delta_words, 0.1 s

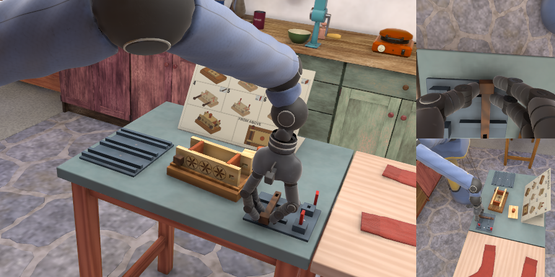R 181 613 832, -5 100 2, -90 -5 44, 17, tips 0 -20 176, 15 21 178, -15 18 178. Base. Camera 652, 3 45 89, 100 -7 0

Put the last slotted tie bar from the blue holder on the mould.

R left 1 up 6 close 15t500515494i500486495m500488496 B500500500
